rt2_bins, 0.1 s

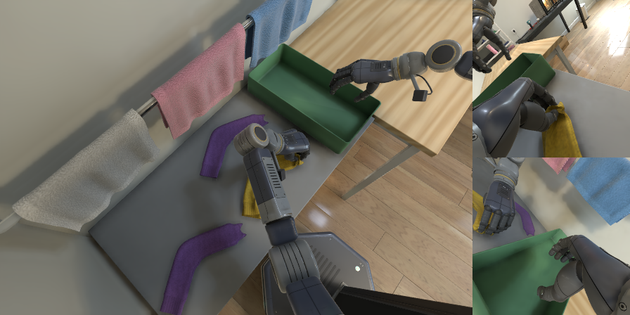R 408 -395 134, 23 12 -97, 85 45 26, 64, tips 15 7 124, 21 86 125, 4 86 125, -13 87 122, -27 89 109. L 404 -182 25, -14 -14 -98, 43 88 -19, 0, tips 16 -44 122, 21 -58 125, 4 -57 125, -13 -53 122, -28 -55 110. Camera 315 171 775, 28 -28 -92, -74 -67 -3

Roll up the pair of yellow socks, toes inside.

0 128 128 128 128 128 128 85 128 128 128 128 128 128 128 128 128 128 128 128 128 128 128 129 129 129 119 131 128 255 128 128 128 128 128 128 128 128 128 128 128 128 128 128 128
